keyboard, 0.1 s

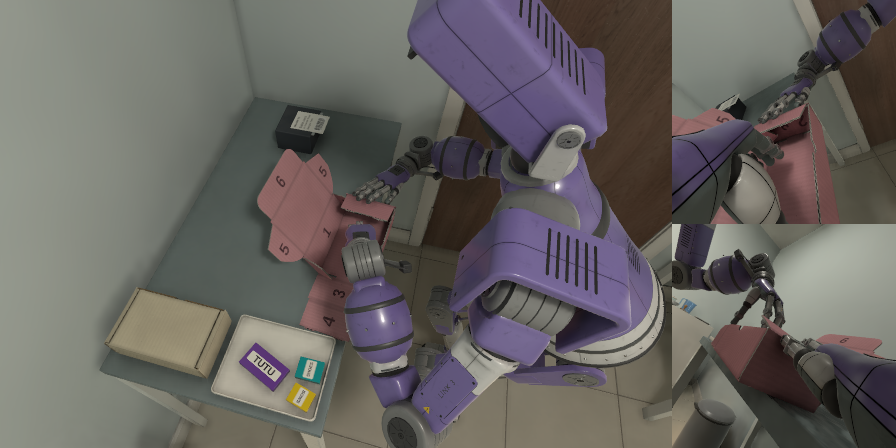R 112 948 691, -45 70 -56, -54 -71 -45, 32, tips 56 104 74, 28 147 93, 3 156 98, -18 147 96. L 64 852 488, 2 100 7, 2 7 -100, 96, tips 15 11 123, 21 -104 125, 4 -105 125, -13 -105 122. Base. Camera 1670, 0 83 56, 100 1 0

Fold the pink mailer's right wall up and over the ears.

R> x15 middle 1 -2 1 ring 1 -2 1 L> a8 r2 s2 i1 e3 l1 x3 thumb 0 -3 1 index 0 1 0 ring 0 1 0
